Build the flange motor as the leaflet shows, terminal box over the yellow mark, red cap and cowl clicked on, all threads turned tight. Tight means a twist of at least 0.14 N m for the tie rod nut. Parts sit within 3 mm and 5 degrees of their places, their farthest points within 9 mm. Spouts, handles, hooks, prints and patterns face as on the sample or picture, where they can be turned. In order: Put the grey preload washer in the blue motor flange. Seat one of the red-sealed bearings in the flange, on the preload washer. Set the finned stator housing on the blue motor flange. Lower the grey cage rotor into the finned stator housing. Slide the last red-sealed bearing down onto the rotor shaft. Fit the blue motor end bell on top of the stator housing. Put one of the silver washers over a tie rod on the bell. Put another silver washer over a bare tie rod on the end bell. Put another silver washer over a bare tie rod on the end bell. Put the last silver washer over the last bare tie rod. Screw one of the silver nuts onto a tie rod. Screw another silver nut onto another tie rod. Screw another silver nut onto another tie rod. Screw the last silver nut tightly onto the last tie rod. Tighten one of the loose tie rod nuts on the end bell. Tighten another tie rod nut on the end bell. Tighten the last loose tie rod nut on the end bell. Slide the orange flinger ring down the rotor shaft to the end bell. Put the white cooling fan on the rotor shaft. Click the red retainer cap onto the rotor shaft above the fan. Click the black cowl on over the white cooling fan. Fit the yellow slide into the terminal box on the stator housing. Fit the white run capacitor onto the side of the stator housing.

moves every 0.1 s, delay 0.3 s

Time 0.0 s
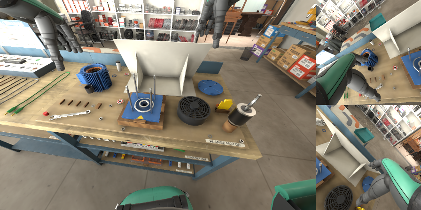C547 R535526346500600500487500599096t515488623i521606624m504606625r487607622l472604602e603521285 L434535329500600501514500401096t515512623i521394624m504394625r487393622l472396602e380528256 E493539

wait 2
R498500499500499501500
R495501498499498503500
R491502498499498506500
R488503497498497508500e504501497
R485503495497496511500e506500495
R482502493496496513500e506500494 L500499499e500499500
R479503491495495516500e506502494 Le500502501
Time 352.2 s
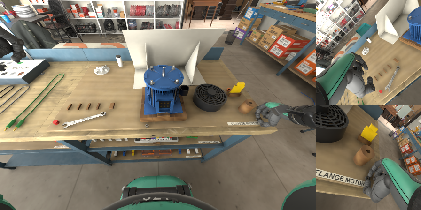C551 R609603311500600500522500597001t518535606i518558607m507543567r490540560l479540554e616559203 L413536306500600500486500401011t518472607i517434607m506457574r490460566l479461560e369532222 E498543

R499483499
R497478499500499500500t501507497m500501498r500501499l500501499e501500502
R494475498500495500500e500502502
R490473497500490500500t502508497i502492496m500501499r500501499l500501499
R485467495500486500500
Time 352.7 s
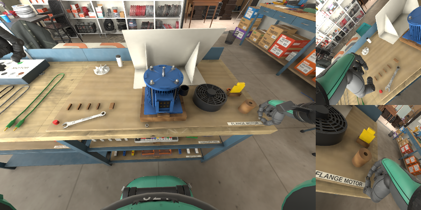C551 R608599311500600500522500598001t517535606i518558608m507543564r490541557l478541552e616559203 L413536306500600500486500401011t518472607i517434607m506457574r490460566l479461560e369532222 E498543

R480461493500483500500e503498505
R476458493500481500500t501508496i501492495r499502499e504499510
R473459494500481500500e506497514
R469463496499481500500e510491517
R465469499499481501500e511488522
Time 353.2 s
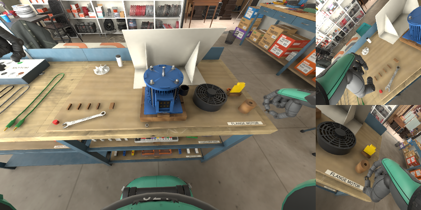C551 R601581308500600500500500600001t518535607i519557608m507545563r490542556l478542551e617558204 L413536306500600500486500401011t518472607i517434607m506457574r490460566l479461560e369532222 E498543

R463475502500481501500e510487525
R462480504500480501500e510484524
R459485505500480500500e510480526
R456488507500481500500e509476530
R453491508500481501500
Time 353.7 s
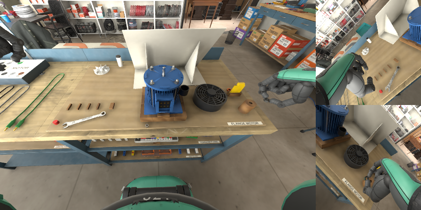C551 R583565307500600500466500594001t518535607i519557608m507545563r490543556l478542551e622554214 L413536306500600500486500401011t518472607i517434607m506457574r490460566l479461560e369532222 E498543

R451492509500481501500
R451493510500481501500
R450493510500481501500
R450493510500481501500
R450493510501481501500
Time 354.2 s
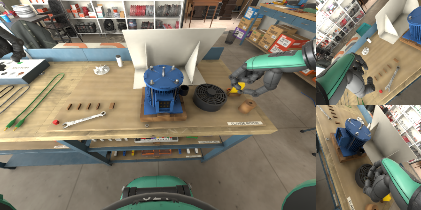C551 R556559312500600500432501574001t518535607i519557608m507545563r490543556l478542551e626536234 L413536306500600500486500401011t518472607i517434607m506457574r490460566l479461560e369532222 E498543

R451493510501481501500e483463541
R451493510500481501500
R451493510500481501500
R450493510501481501500
R450493511501481501500
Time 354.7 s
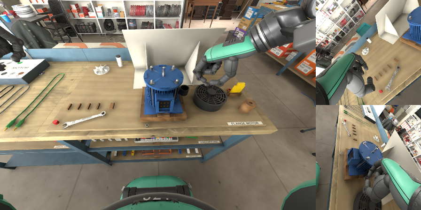C551 R530555316501600499411501546001t518535607i519557608m507545563r490543556l478542551e619516256 L413536306500600500486500401011t518472607i517434607m506457574r490460566l479461560e369532222 E498543

R451493511501481501500e463484540
R452493510500481501500e462488537
R456494509500483501500e462493533
R465497507500486501500e469497525
R476502505501490501500e479502517
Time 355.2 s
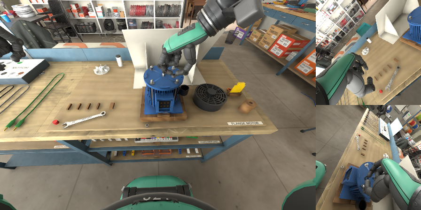C551 R507552321500600500401501515001t518535607i519557608m507545563r490543556l478542551e605508274 L413536306500600500486500401011t518472607i517434607m506457574r490460566l479461560e369532222 E498543

R487505503501495501500
R496510501
hold
hold
R500500499
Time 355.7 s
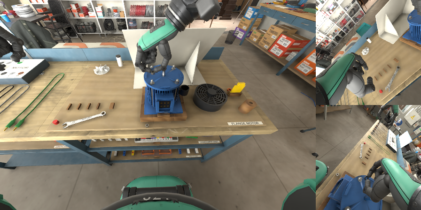C551 R493552324500600500400500496001t518535607i519557608m507545563r490543556l478542551e590506286 L413536306500600500486500401011t518472607i517434607m506457574r490460566l479461560e369532222 E498543

hold
hold
R499503498
R498507496
R498509495
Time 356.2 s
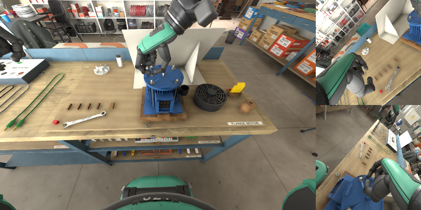C551 R493554324500600500400500496001t518535607i519557608m507545563r490543556l478542551e590507287 L413536306500600500486500401011t518472607i517434607m506457574r490460566l479461560e369532222 E498543

R499508497
R500505498
hold
hold
hold
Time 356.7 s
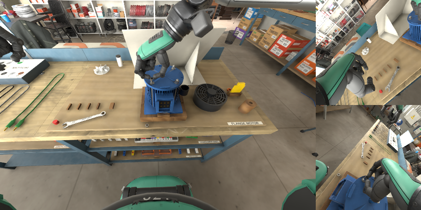C551 R492557322500600500400500497001t518535607i519557608m507545563r490543556l478542551e591508287 L413536306500600500486500401011t518472607i517434607m506457574r490460566l479461560e369532222 E498543

R500502500
R500505500
R500507500
R500509500
hold
hold
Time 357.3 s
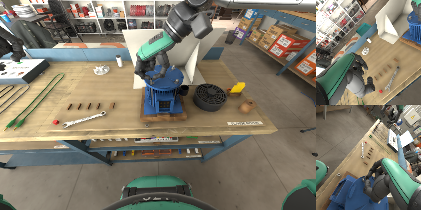C551 R492558322499600500400499497001t518534606i519557608m507545563r490543556l478542551e591508287 L413536306500600500486500401011t518472607i517434607m506457574r490460566l479461560e369532222 E498543

hold
R501504500
R501503500
R501501500
R501500500
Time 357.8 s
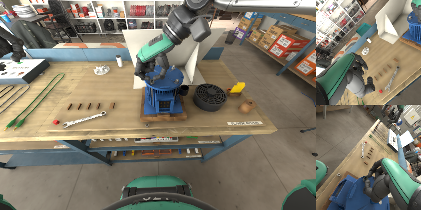C551 R492559322499600500400499497002t518534607i519557606m507545563r490543556l478542551e591509287 L413536306500600500486500401011t518472607i517434607m506457574r490460566l479461560e369532222 E498543

R501498500
R501496500
R502494501t501508496i501494498
R503494502
R504494503e500496498
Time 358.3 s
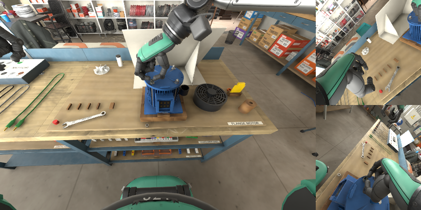C551 R492558322500600500400500496001t518534607i519557607m507545563r490543556l478542551e591509287 L413536306500600500486500401011t518472607i517434607m506457574r490460566l479461560e369532222 E498543

R504494504t500504499i500497499
R502496503t499497502i499501502m499499511r501497510l501497509
Rt499501502i500499502
Rt499502502r500498508
R500500500t500504501
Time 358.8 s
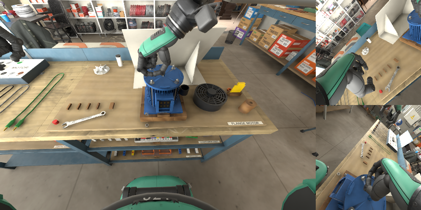C551 R494555323500600500400500497000t518540604i519552606m507545563r490543556l478542551e591507286 L413536306500600500486500401011t518472607i517434607m506457574r490460566l479461560e369532222 E498543

Rt500502499i500498499
Rt501502498i501496498m500500498r500501498l500501498
Rm500500497r500500497l501500497
Rm500500497r500500497l501500497
Rt500502499m500500497r500500497l500500497
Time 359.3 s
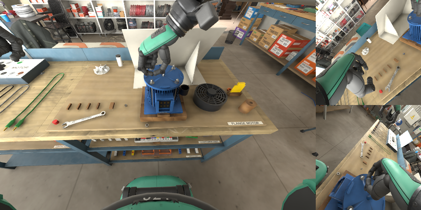C551 R494555323500600500400500497000t517541607i519553608m506543574r490540566l479539560e591507286 L413536306500600500486500401011t518472607i517434607m506457574r490460566l479461560e369532222 E498543

Ri500498499r500501498
Rl500501499
R500498500t500502499 L501501500t499505499i499496500
R500493500t500497500i499504500m500500501r500500502l501500501 L504504502500501500500i499495500
R502489499500501500500t500491500i499511500m500499503l501499503 L509510505500503500500
R506487498500503500500t500489500i498513500m500499504r500500502 L516517508500505500500
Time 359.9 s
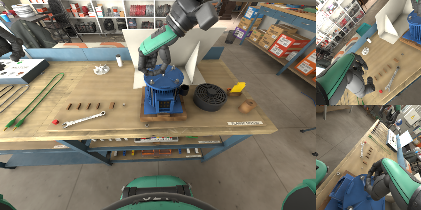C551 R494555323500600500400500497000t517540606i520551608m506543569r490541561l478540555e591507286 L413536306500600500486500401011t518472607i517434607m506457574r490460566l479461560e369532222 E498543

R514488498500506500500m500500502r500500502l500500502 L523525512500506500500
R524490497500511500500m500501502r500500502l500500502 L529532515500508500500
R532493496500515500500r500500502e528497474 L533536518500509500500
R536493495500517500500e529499471 L535538518501509500500
R538493494499518500500m500500501e529501468 L535538518501509500500
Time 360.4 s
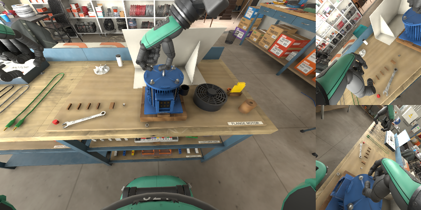C551 R496550323500600500400500501008t517530606i518564608m506543573r490541564l479539558e594506284 L419543310500600500480500402018t517477606i517429608m506456574r490460566l479461560e369532224 E498543

R539493494499519500500 L534539518501510499500
R538494494500518499500 L534539519500510499500
R538493495500518499500 L534539519500509500500
R538493495500518500500 L534538519501509500500
R539494495499519500500 L533536518501509500500e511503534
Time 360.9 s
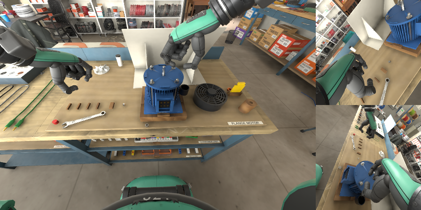C551 R515546320499600500405499532010t517529606i517566608m506543574r490541566l479539560e609506268 L437563319500600500464500407018t517477606i517429608m506456575r490460566l479461560e370531236 E498543

R539494494499519499500 L529534516501508500500
R538493494500518499500 L521530512501506500500
R538494494500518499500 L513525507501504499500
R538493495499518499500 L506518504
R538493495499518499500 L501512502
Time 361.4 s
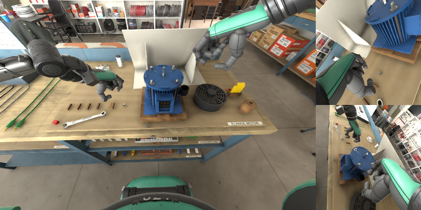C551 R537543318499600500423499564010t517529606i517566608m506543574r490541566l479539560e621518250 L455585329500600500448499415018t517477606i517429608m506456575r490460566l479461560e376534257 E498543

R538493495500518499500
R538493494500518499500
R539493494499518499500
R538493495499518499500
R535493496500517499500
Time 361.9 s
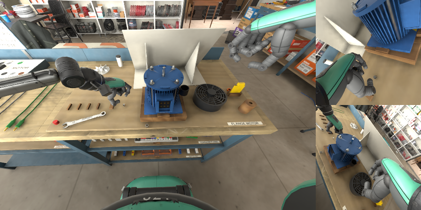C551 R556540315499600500446499584010t517529606i517566608m506543574r490541566l479539560e625527241 L457592331500600500446501416018t517477606i517429608m506456575r490460566l479461560e377536259 E498543

R529494497500514499500
R520496497500509499500
R511498498499505499500
R505499499
R501499500500501500500
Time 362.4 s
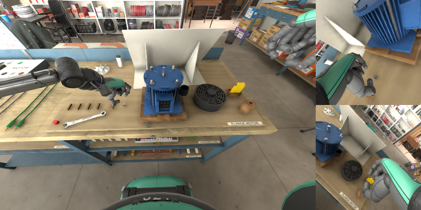C551 R574537313500600500474499597010t517529606i517566608m506543574r490541566l479539560e626535234 L457592331500600501446501416018t517477606i517429608m506456575r490460566l479461560e376536259 E498543

hold
L500500499
R500500500 L500502500
L500505501500499500500
L501510502500498500500
